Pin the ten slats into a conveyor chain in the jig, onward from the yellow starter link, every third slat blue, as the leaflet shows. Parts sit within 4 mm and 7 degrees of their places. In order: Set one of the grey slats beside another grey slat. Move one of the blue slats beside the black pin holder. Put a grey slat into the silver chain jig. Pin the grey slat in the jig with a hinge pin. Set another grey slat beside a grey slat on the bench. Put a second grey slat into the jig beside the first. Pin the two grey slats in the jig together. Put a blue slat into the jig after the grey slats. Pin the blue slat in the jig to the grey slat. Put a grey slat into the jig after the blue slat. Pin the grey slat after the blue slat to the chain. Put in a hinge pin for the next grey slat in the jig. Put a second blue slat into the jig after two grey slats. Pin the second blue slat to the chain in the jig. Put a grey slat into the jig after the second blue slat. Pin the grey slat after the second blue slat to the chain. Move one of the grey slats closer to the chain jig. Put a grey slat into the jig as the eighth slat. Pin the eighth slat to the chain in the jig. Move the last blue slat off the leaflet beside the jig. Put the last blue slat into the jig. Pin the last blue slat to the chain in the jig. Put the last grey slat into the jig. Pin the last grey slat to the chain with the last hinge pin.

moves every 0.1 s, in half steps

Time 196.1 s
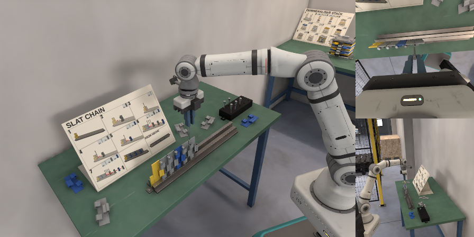C536 R508639439500600500573500568011e598577415

hold
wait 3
R502536501
R504566501
R503558503
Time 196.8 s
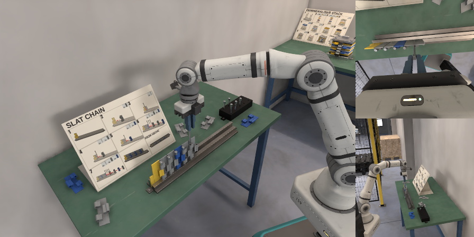C536 R509646439500600500573500568011e598577415

R502526501499500502500
R500510500
R500508500
R500508500
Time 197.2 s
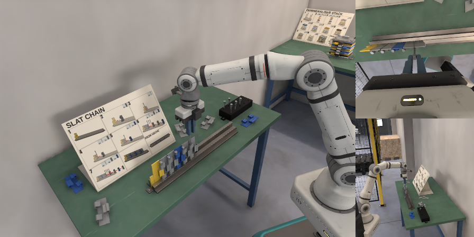C536 R509650439500600499573501568011e598577416

hold
hold
R500500500
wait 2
R500504500
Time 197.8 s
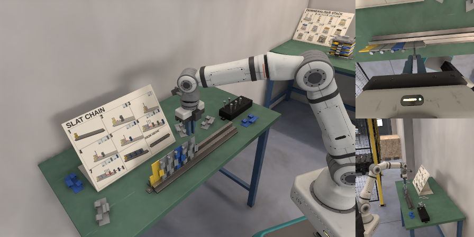C536 R509650439500600500573501568011e597577416

R500508500
R500514500
R500518500
R500524500
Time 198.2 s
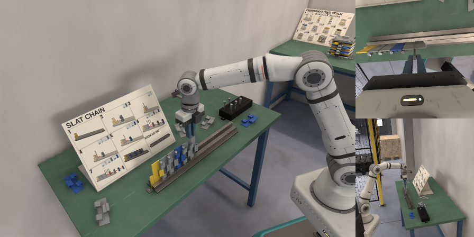C536 R509653439500600500573501568011e597577416

R499530502
R497532503
R497530503
R497518503
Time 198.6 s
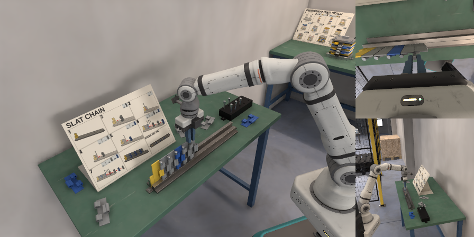C536 R508660439500600499573501568011e595578416

R500506500
R503498497
R506498493
R505498495
